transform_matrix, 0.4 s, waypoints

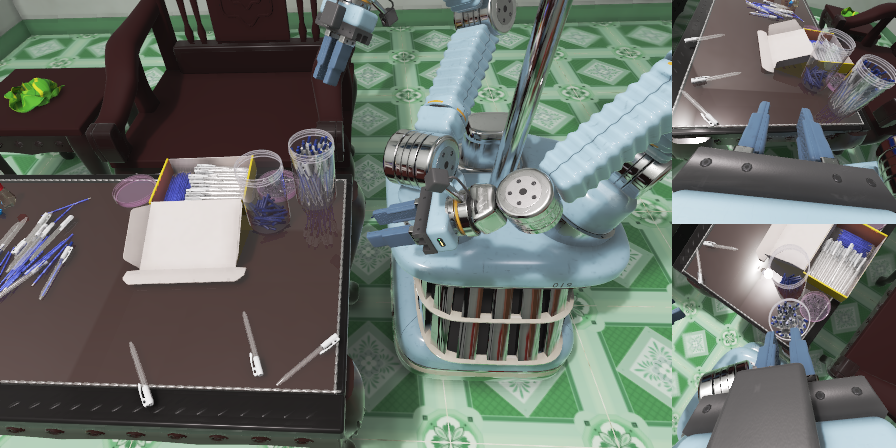R 12 -384 277, 38 -38 -84, -71 -70 0, 17. L 277 -290 158, -22 -85 -47, -97 21 6, 36. Camera 744 -315 672, -68 -6 -73, -5 100 -4
right matrix: 0.595 -0.710 0.377 0.012 -0.599 -0.704 -0.380 -0.384 0.535 0.000 -0.845 0.277; gripper: 0.017
left matrix: -0.048 -0.975 -0.218 0.277 -0.474 0.214 -0.854 -0.290 0.879 0.063 -0.472 0.158; gripper: 0.036

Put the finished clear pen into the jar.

done
